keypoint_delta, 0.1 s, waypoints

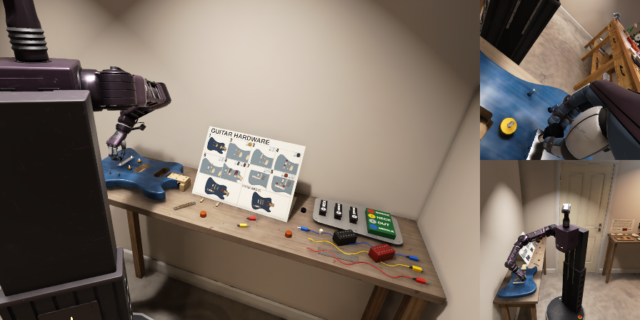R -498 552 1078, 0 100 0, -42 0 -91, 13, tips 13 26 104, 20 50 106, 6 53 105, -9 36 47, -18 35 43. Base. Camera 657, 3 44 90, 100 -7 0

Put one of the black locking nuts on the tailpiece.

R499513501496500486506500509t501509497i499495498m500495499r501499500l501499500 B500500500
